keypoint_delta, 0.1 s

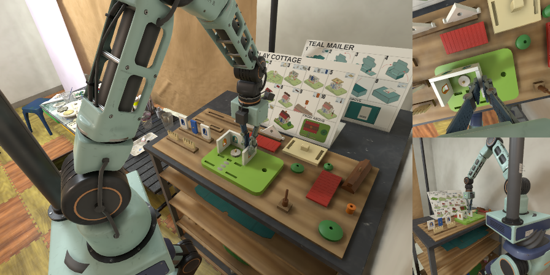R 88 516 594, 0 100 1, 75 1 -66, 8. Base. Camera 598, -7 61 79, 99 11 0

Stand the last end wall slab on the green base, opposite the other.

R500500500492500507508500493
